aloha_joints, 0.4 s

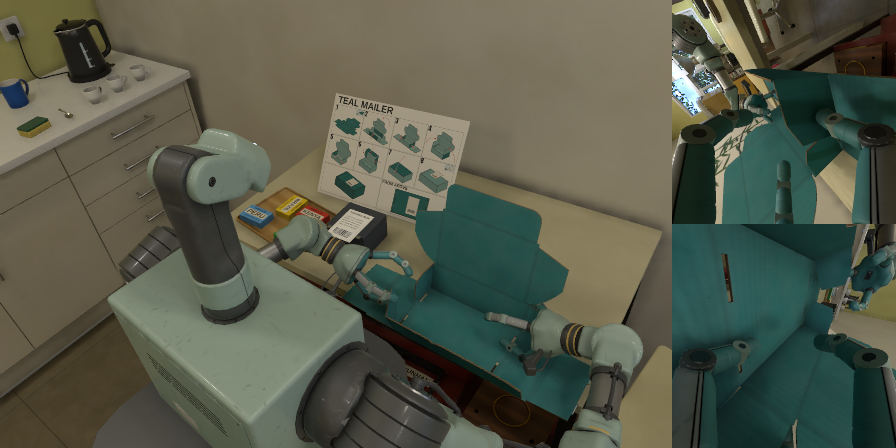R joints 33 27 -25 70 124 -90 -31, 542 -117 46, 9 89 -44, 40 37 84, 77, tips 0 -38 145, 40 23 146, -47 29 146. L joints 16 35 -22 104 115 -74 -36, 452 99 91, 18 -91 -38, -13 36 -92, 80, tips 0 49 147, 41 -24 147, -42 -24 146. Torso joints 399. Base. Camera -177 -408 951, 53 56 -63, 66 -74 -11
[0.281, 0.614, -0.380, 1.818, 2.005, -1.285, -0.620, 0.57, 0.000, 0.049, 0.147, 0.041, -0.024, 0.147, -0.042, -0.024, 0.146, 0.575, 0.468, -0.443, 1.229, 2.162, -1.577, -0.540, 0.54, 0.000, -0.038, 0.145, 0.040, 0.023, 0.146, -0.047, 0.029, 0.146, 0.399, 0.000, 0.000, 0.000]

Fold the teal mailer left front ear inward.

[0.438, 0.486, -0.540, 1.729, 2.047, -1.421, -0.592, 0.56, 0.000, 0.048, 0.146, 0.041, -0.024, 0.147, -0.042, -0.024, 0.146, 0.569, 0.462, -0.440, 1.216, 2.162, -1.576, -0.550, 0.56, 0.000, -0.047, 0.146, 0.040, 0.023, 0.146, -0.043, 0.025, 0.146, 0.398, 0.000, 0.000, 0.000]
